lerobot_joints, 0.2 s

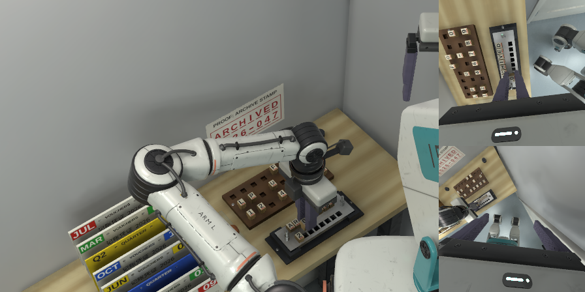R joints 145 0 -119 52 149 -107 46, 439 -32 1188, 0 0 -100, 0 -100 0, 128. L joints 116 50 -119 120 100 -74 14, 390 211 846, 1 0 -100, -77 -64 -1, 16. Torso joints 269. Camera -490 201 2149, 63 13 -76, 10 -99 -9
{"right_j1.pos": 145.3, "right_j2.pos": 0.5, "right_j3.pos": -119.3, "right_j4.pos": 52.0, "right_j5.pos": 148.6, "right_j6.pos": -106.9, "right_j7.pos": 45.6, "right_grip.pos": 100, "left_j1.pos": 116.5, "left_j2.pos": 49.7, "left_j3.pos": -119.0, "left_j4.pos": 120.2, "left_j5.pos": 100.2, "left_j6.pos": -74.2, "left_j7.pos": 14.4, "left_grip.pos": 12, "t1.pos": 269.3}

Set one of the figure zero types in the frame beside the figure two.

{"right_j1.pos": 145.3, "right_j2.pos": 0.5, "right_j3.pos": -119.3, "right_j4.pos": 52.1, "right_j5.pos": 148.6, "right_j6.pos": -106.8, "right_j7.pos": 45.6, "right_grip.pos": 100, "left_j1.pos": 115.7, "left_j2.pos": 49.9, "left_j3.pos": -119.5, "left_j4.pos": 121.4, "left_j5.pos": 99.3, "left_j6.pos": -73.6, "left_j7.pos": 15.5, "left_grip.pos": 0, "t1.pos": 269.4}
